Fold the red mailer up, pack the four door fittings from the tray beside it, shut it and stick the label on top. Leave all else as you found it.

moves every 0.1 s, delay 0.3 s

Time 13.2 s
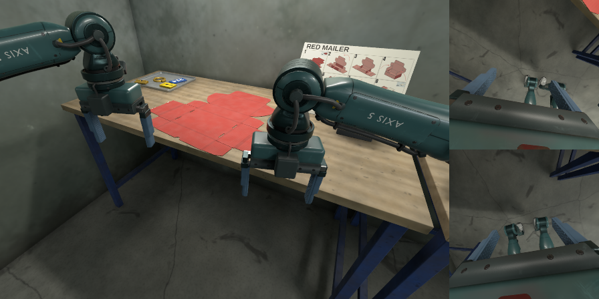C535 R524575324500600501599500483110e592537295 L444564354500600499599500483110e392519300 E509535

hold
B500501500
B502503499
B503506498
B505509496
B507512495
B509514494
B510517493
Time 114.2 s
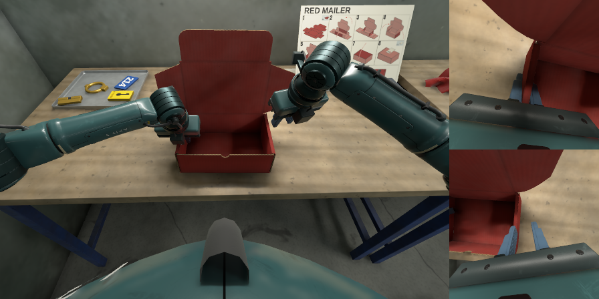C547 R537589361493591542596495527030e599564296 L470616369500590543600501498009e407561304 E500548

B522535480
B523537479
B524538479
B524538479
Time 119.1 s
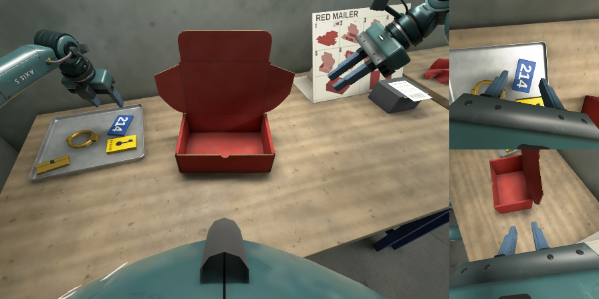C547 R565565368438578509501490599030e608551294 L411598391502594534600500495065e394548299 E500548

L505543498500502500500
L502533500
L501523500
L501514500
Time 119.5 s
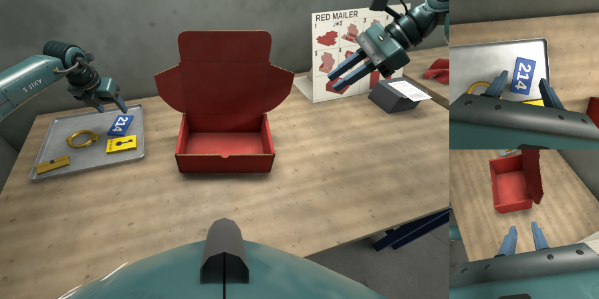C547 R565565368439578509501490599030e608551294 L413609391502594534600500493065e395553299 E500548

L500506500
hold
L500500500
hold
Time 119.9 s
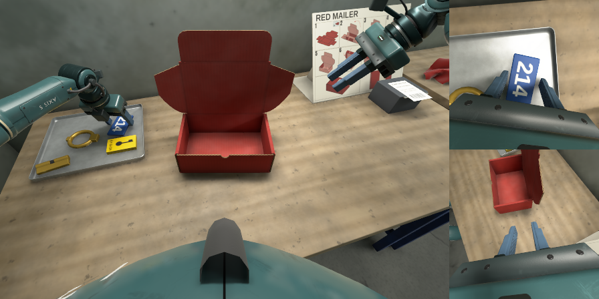C547 R565565368439578509501490599030e608551294 L413618391502594534600500493065e396556299 E500548

L500500500500500500496
L500501500
L500502500500500500496
hold
L500500500500500500496
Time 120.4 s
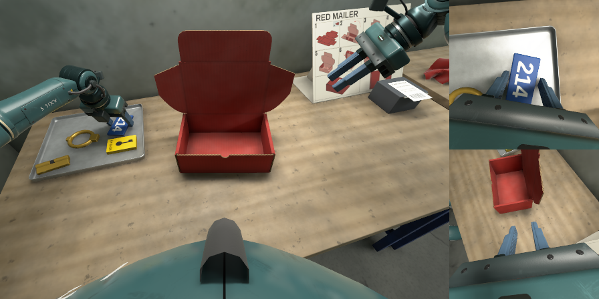C547 R565565368439578509501490599030e608551294 L413618391502594534600500493061e396556299 E500548

hold
L500500500500500500496
hold
hold
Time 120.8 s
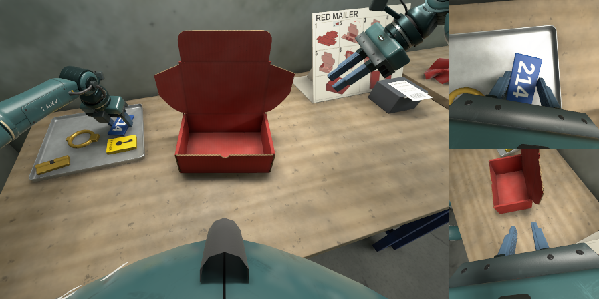C547 R565565368439578509501490599030e608551294 L413618391502594534600500493054e396556299 E500548

L500485500
L501469498
L506460492
L511462483500499500500
L519466474
L526471466500499500500
